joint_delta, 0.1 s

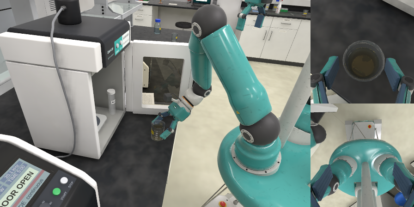R joints -55 18 71 -12 107 53, 304 11 1266, 0 0 -100, 0 -100 0, 96. L joints -3 29 145 -94 65 169, 354 347 895, 16 70 -69, 98 -22 0, 76. Torso joints 537. Camera -169 746 1444, 68 -49 -54, -55 -83 5

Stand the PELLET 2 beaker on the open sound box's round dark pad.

L520508500475499509500
